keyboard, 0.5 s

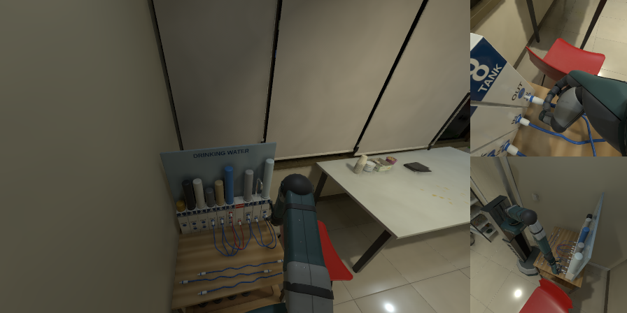R 208 895 630, -54 72 44, 84 52 17, 0, tips 18 35 107, 20 50 108, 7 45 62. Camera 1775, 0 54 84, 100 0 0

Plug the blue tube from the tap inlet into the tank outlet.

> w4 i2 e2 j1
